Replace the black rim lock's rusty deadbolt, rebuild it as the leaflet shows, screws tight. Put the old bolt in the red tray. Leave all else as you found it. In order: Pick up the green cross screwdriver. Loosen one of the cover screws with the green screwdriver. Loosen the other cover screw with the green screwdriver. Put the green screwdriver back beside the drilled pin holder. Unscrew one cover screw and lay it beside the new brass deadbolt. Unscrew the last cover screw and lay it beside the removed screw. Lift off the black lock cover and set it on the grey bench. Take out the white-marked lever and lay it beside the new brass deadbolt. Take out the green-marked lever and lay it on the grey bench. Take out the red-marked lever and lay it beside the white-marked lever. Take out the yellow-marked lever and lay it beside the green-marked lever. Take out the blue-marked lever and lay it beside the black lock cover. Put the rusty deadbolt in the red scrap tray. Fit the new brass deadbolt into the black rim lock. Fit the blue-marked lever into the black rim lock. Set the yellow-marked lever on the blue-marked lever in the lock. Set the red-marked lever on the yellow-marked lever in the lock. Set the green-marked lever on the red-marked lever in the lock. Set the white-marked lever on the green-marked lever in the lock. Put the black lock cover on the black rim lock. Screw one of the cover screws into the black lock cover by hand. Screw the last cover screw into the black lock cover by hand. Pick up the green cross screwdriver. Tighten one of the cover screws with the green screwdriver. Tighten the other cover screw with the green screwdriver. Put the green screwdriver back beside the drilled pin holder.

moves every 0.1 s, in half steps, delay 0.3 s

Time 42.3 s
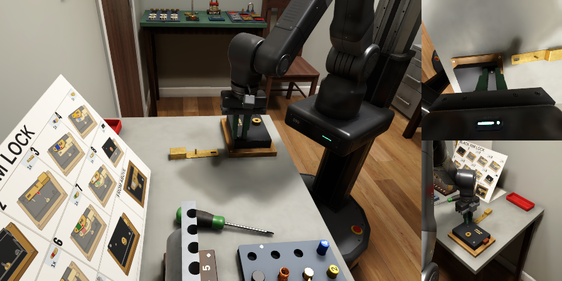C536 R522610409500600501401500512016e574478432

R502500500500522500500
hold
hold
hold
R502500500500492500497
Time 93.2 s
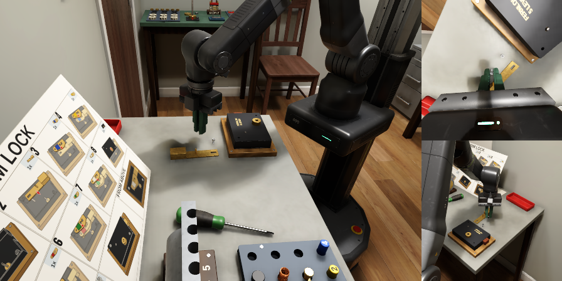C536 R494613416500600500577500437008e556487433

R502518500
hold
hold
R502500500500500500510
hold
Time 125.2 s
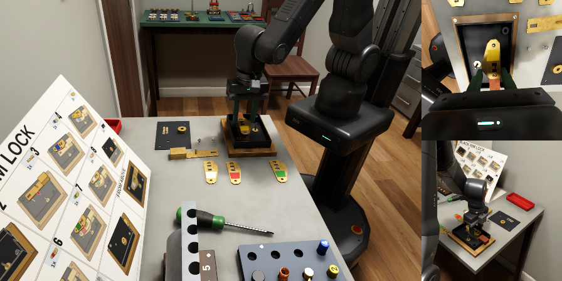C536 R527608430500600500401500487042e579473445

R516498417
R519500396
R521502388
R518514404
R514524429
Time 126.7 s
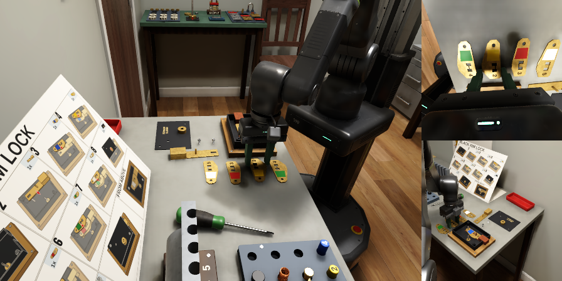C536 R534622393500600500401500487042e575484419

R502498502500500500510
R502498502500500500506
hold
hold
hold
hold
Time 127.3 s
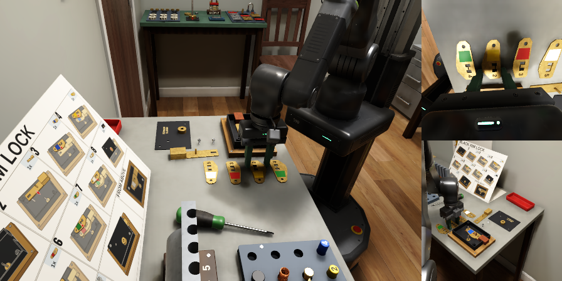C536 R534622393500600500401500487051e575484419

R500490502
R500474502
R501454504
R500440512
R496436522
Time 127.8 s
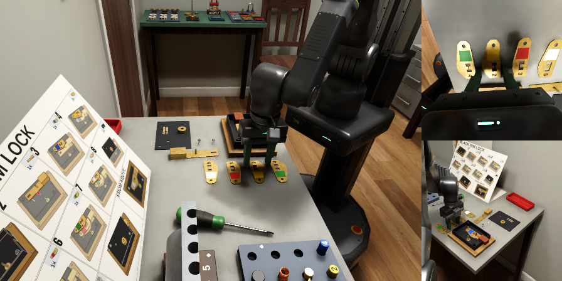C536 R534619393500600500401500487047e576483420

R494440534
R491452553
R487464577
R484478599
R482490610
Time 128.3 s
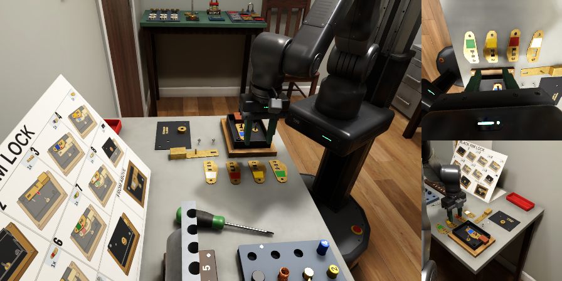C536 R532604401500600500401500487047e583475433

R483502603
R487514581
R491524551
R496530524
R501524508
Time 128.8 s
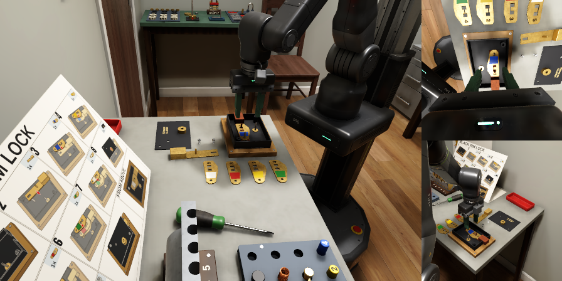C536 R528602427500600500401500487047e582472446

R502512502
hold
hold
R500514500500500500495
R498532500
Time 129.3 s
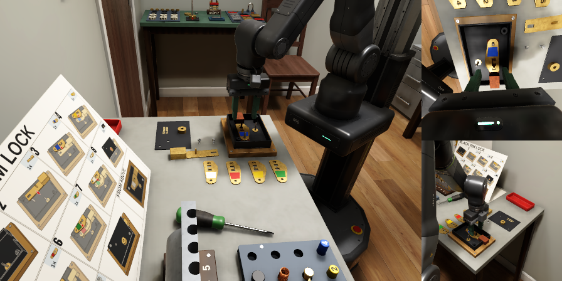C536 R527607430500600500401500487047e578473444

R498538502
R500534502
R502520500
R502506500
hold
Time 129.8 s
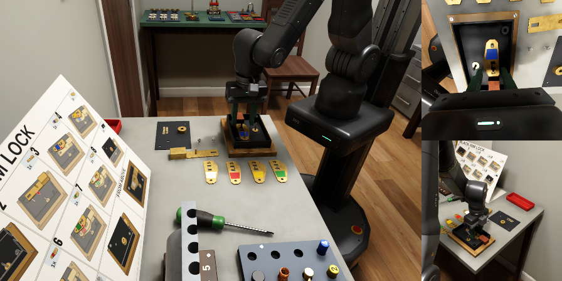C536 R526615430500600500401500487042e572476441

R502500502500500502487
hold
R500498500
R500498500
hold
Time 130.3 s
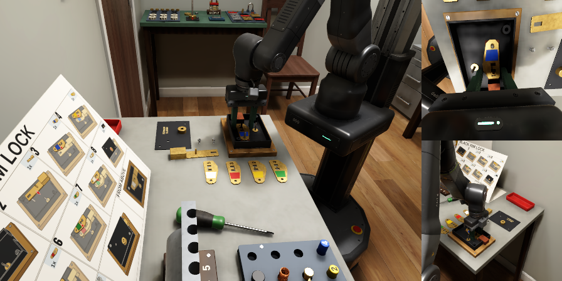C536 R527616430499600500401499487042e572477440

hold
R502498500498500500491
hold
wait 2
R500482500
R500464500
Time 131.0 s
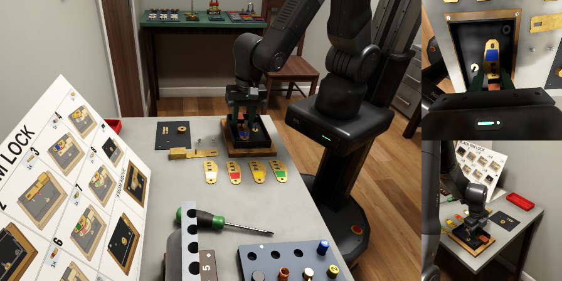C536 R527616430499600499401499486037e572477440

R502452500
R500450500500502500500
R491464503
R480482509
R457494517
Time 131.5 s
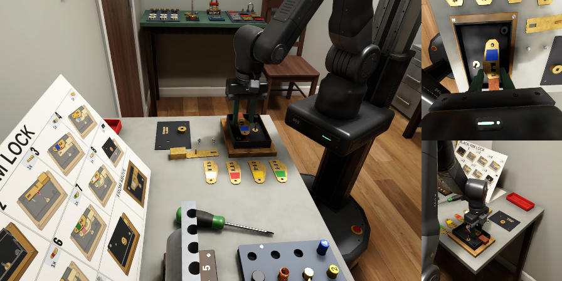C536 R527608430500600499401499486037e579473445

R433498523
R416504531500500502500
R412510532
R431518527
R452524518
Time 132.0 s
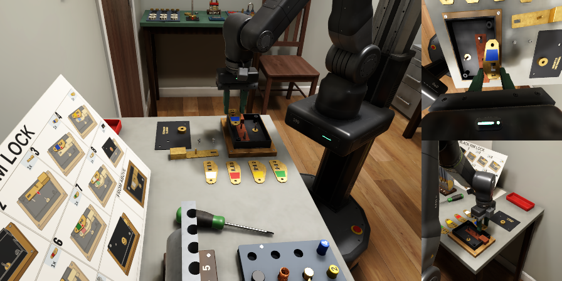C536 R515605434500600499401500487037e571475446

R472530512
R483534507
R489538504
R493542503
R498540502
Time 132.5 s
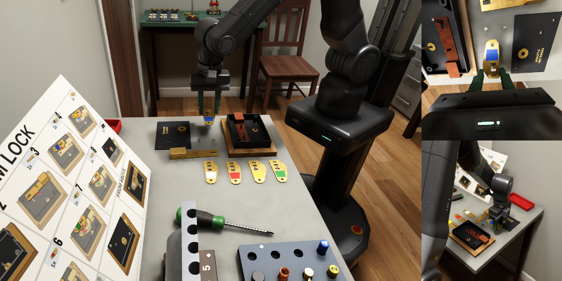C536 R500611440499600499401499487037e558482446

R502532500
R504518501
hold
hold
hold
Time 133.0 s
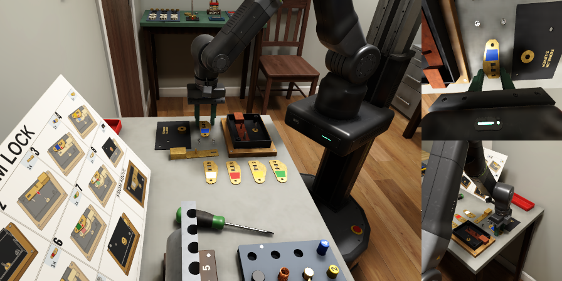C536 R498622440499600500401499487037e552487443

R500500500500500500510
R500500500500500500506
hold
hold
hold
hold
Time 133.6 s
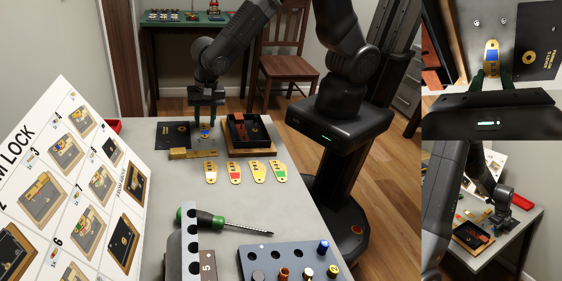C536 R498622440499600499401499487044e551487443

R502492500
R502478500
R504458501
R504438501
R510432500
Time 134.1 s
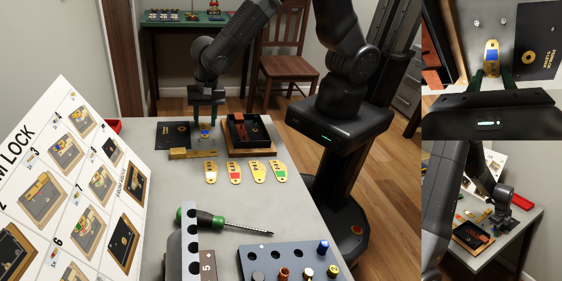C536 R498620440499600499401499487043e553486444

R518438499
R537450498500502500493
R556460495
R574472494500502500500
R588486494500504498500
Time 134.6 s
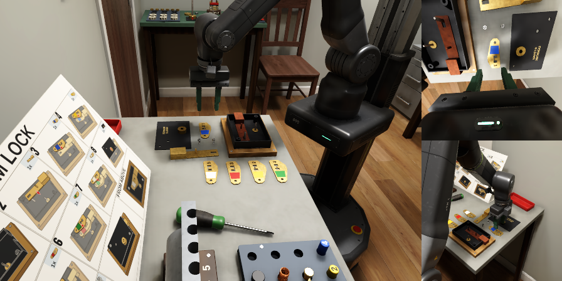C536 R502604440499600499401499488043e566478448

R584502496
R565516497500502498500
R541526499
R518528499500502500500
R506522499
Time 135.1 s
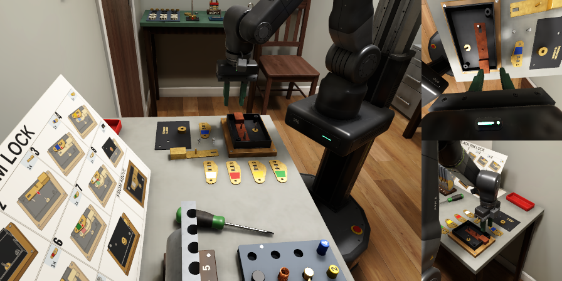C536 R522602439500600500401500490036e579472450

R502510500
hold
hold
hold
R500512500
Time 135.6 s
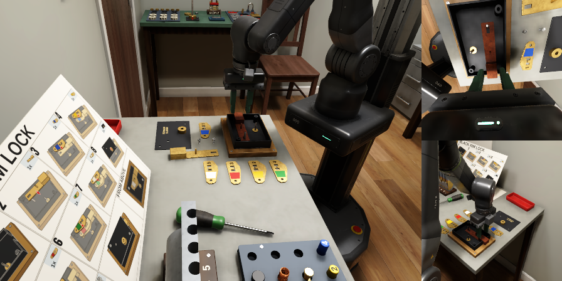C536 R525607438500600500400500491036e577473448

R500526500
R502532500500498500500
R502530500
R502518500
hold
R500498500500500500500
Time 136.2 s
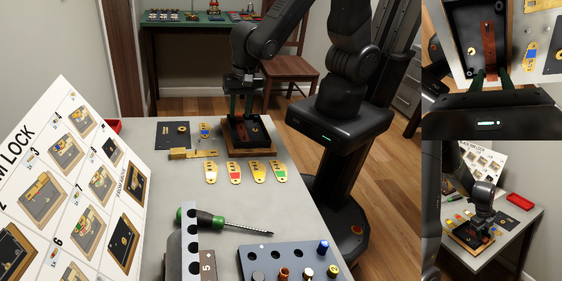C536 R525612438500600500401500490036e572475445

R500498500500500500465
hold
hold
hold
hold
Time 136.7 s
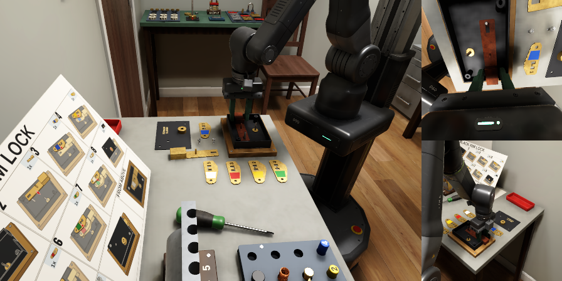C536 R525614438500600500401500490036e571476445

hold
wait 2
R502480500
R502460500
R502446500
R500442500
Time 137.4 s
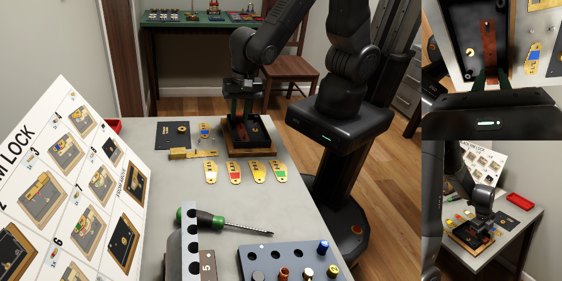C536 R525614438500600500401500490028e573475446

R492458497
R477478494
R447494487502502500500
R420498481500502502500
R398498477499502504500
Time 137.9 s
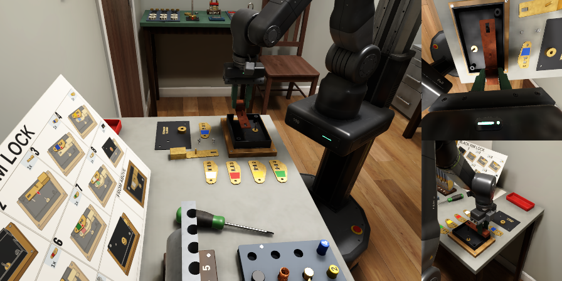C536 R523602438500600500401500490028e580472450

R385498473499502504500
R379498472499504504500
R379498472499504504500
R379496472499502506500
R379496472499502506500
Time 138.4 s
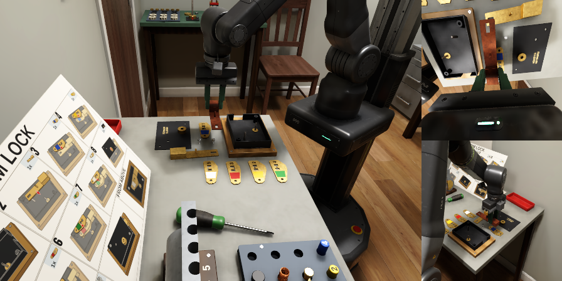C536 R498602432498600500400498492028e562480444

R379496472499502504500
R379498470499502504500
R379498470499504506500
R379496472
R383496472499502504500
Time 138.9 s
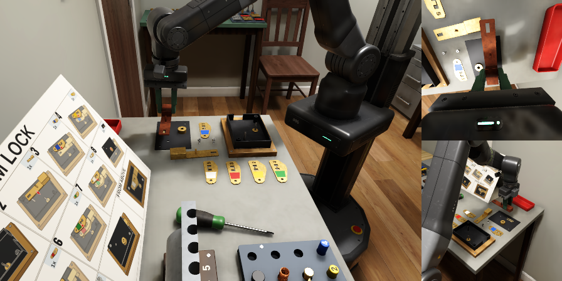C536 R464602424496600500400496495028e542496438

R389498473499502504500
R411506477499502506500
R438516484
R467522490
R487524496
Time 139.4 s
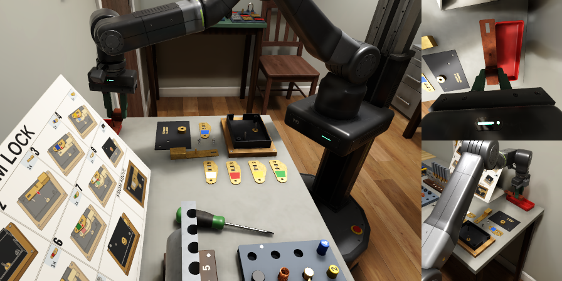C536 R432602416493600500400493497028e523523433

R498514498
hold
hold
R502496500
hold
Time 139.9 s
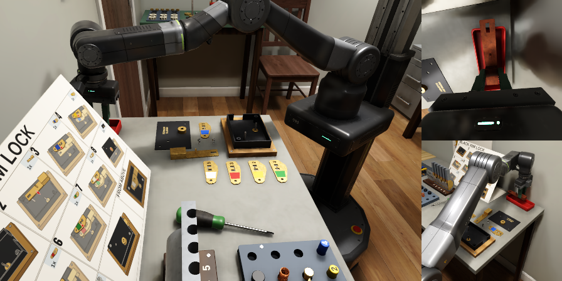C536 R425608414491600500400491498028e520531431

hold
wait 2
R504494499
R506494499
hold
hold
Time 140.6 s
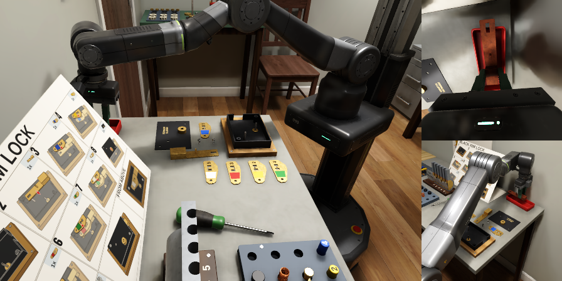C536 R425608414491600500400491498028e520531431

hold
R500498514500502500500
R498500526
R497508532502502500500
R499514528
R501526518
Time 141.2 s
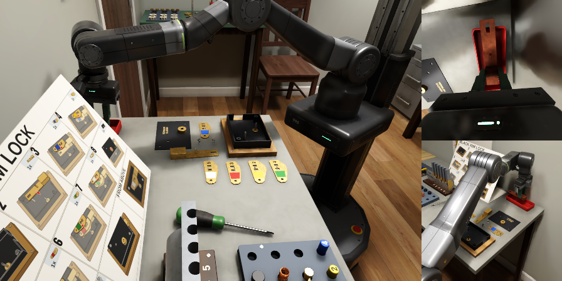C536 R425608416491600500400491498028e519530433

R501530506
R502530500
R502524500
R504514501
hold
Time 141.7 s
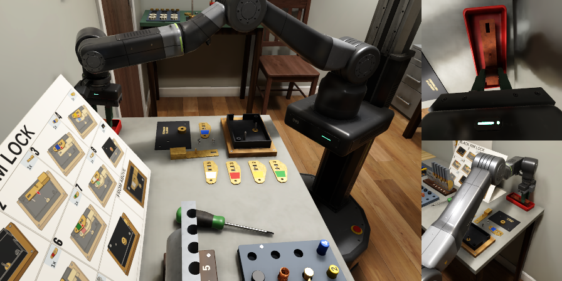C536 R424615421491600501400491499028e518533434

hold
hold
R502500498500500500510
R502500498500500500508
hold
hold
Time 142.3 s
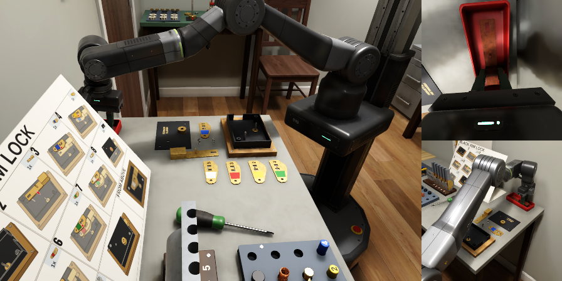C536 R424618421491600501400491499028e518534434

R502498500
hold
R504488501
R502474500
R504454499500498500500
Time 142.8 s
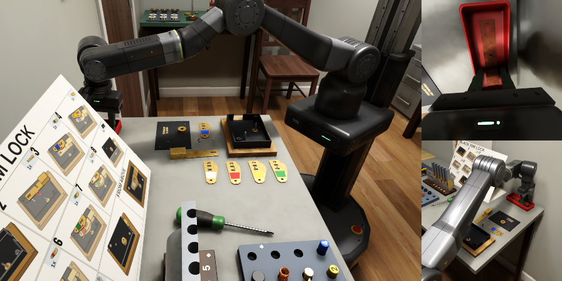C536 R424618421491600501400491499038e517534434

R509438497500494500500
R521434493500484500504
R539448486502470498500
R563468476502450498500
R588486468502428498500
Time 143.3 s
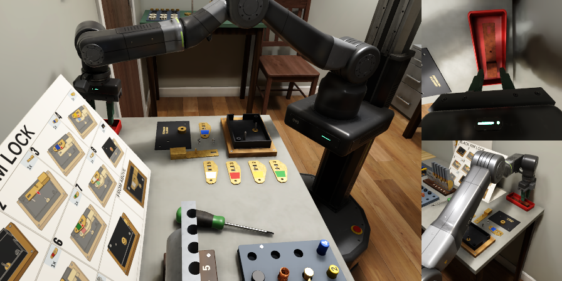C536 R426606421491600500401492493036e521527435

R608494463503412496500
R616496461505404495500
R618498459505402495500
R618498459505402497500
R614498462505406497500
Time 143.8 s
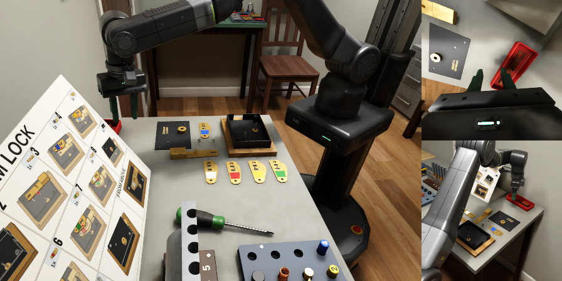C536 R450602412495600498428495431040e536506432

R605498465503414494500
R586508472503430494500
R560524482503450496500
R534534489500470498500
R515536494500486500500
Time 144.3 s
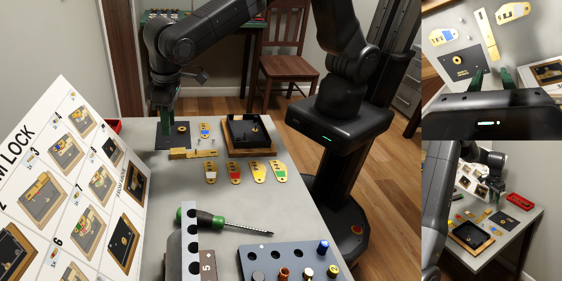C536 R479603402499600499502499400040e552492429

R506526499500496500500
hold
R502500502
hold
hold
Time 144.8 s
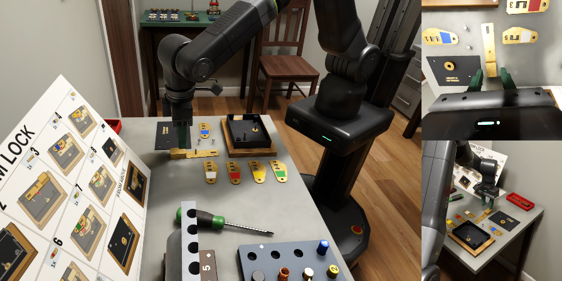C536 R483610401500600500517500401040e551494426

hold
hold
hold
R500500502
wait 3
R502516500
R502532500
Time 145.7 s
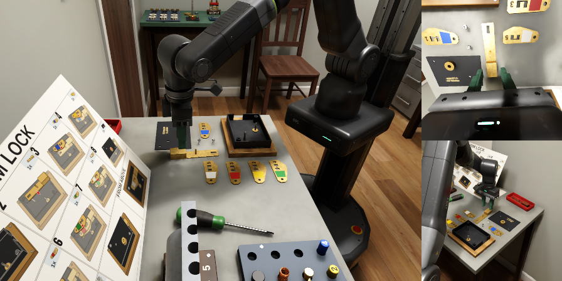C536 R483610401500600500517500401040e551494426

R500540500
R502536502
R502522502
R502504500500500500500
R502498500
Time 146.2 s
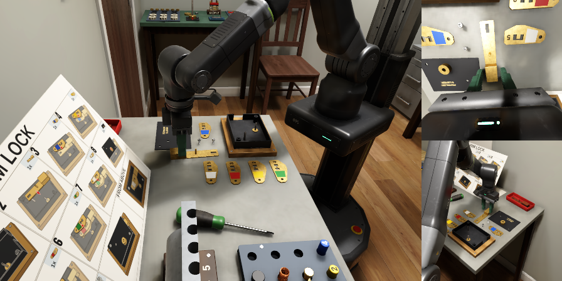C536 R483618401500600500517500401040e548498424

R502498500500500500460
hold
hold
hold
hold
hold
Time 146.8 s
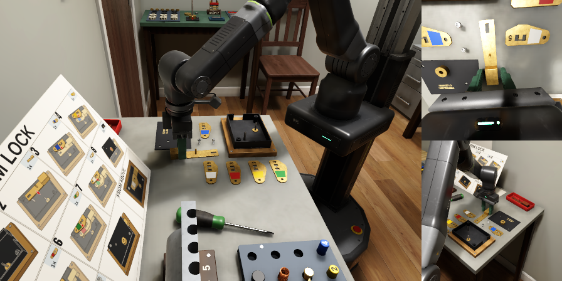C536 R483619401500600500517500401028e548498424

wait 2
R502484500
R502466502
R505444505500504500500
R509432508500508500500
R516434513498516500500
R525446520498526502500
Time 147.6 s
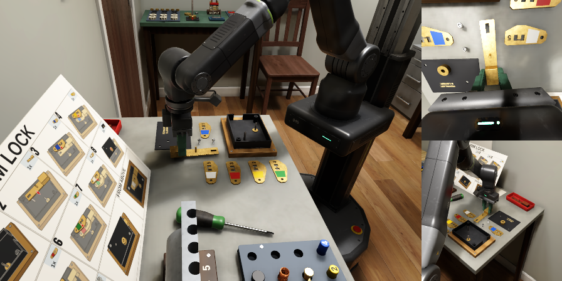C536 R483615401500600500517500401028e550495426

R543458536497544504500
R559468550495564503500
R574482565493582505500
R585492575493594505500
R590496580493598505500
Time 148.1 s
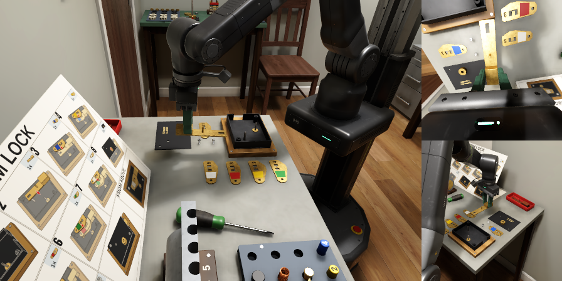C536 R491601407498600498488498401028e562483435

R590498580493598505500
R583498573493592505500
R574498565493582503500
R559508550495564503500
R541518535498546502500
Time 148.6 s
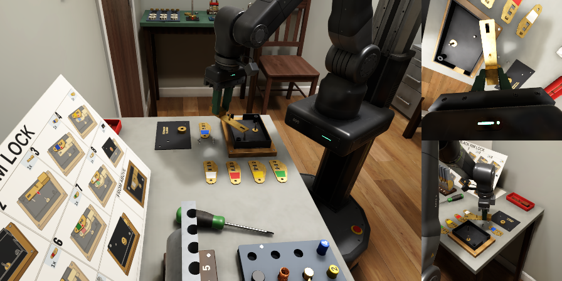C536 R513599428490599496416489447028e581472448

R521526518500524500500
R509526508500510500500
R502516502
R502504500
hold
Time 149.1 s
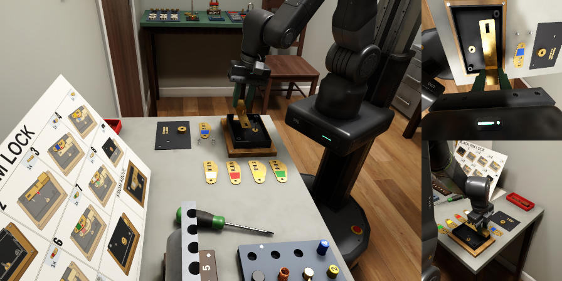C536 R525604438486599499402486489028e584470450

hold
hold
R500504500
R500510500
R502512502
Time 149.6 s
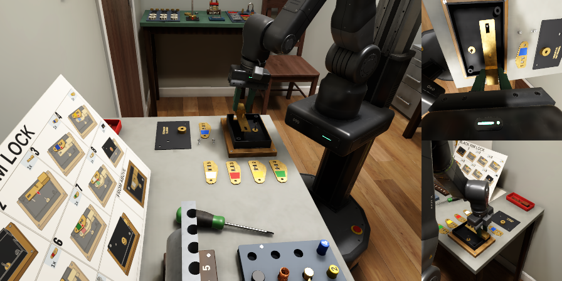C536 R525606438486599499401486490028e583471450

R502508500
R504504501500502500500
R504502501500504500500
R504502501500504498500
R502504500501500492500
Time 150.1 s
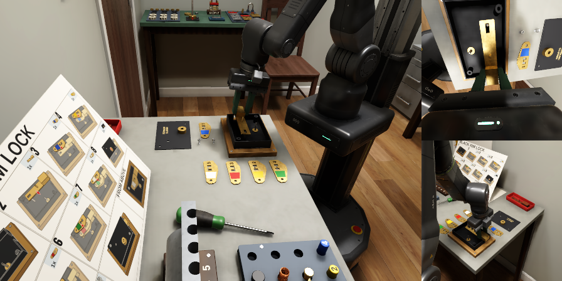C536 R525608438487599499401486490028e580472448

R500508500500498486500
R500510500501498482500
R500512500500500486500
R500516500501500492500
R500514500
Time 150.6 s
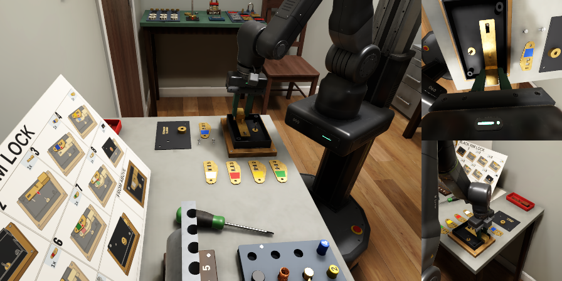C536 R525611438496600500401496490028e576474447

R500508500
R502502500
hold
hold
R502500500500500500510
